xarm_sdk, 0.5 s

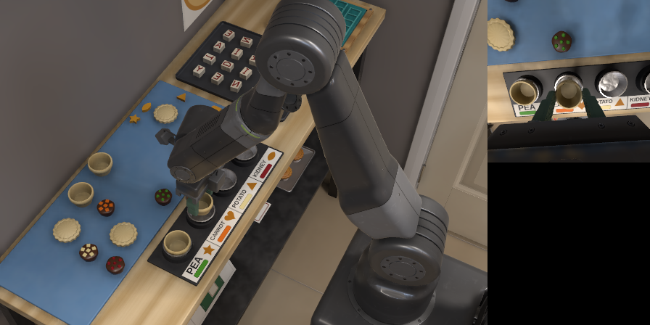R 473 5 67, 7 0 -100, 0 -100 0, 46. Base. Camera 13 663 1226, 29 -54 -79, -88 -48 0
arm.set_servo_cartesian([472.6, 5.0, 66.8, 179.9, -4.0, -0.2])
arm.set_gripper_position(359)
base.move(0.0, 0.0, 0.0)

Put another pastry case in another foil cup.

arm.set_servo_cartesian([472.4, 5.1, 42.6, 179.9, -4.0, -0.2])
arm.set_gripper_position(349)
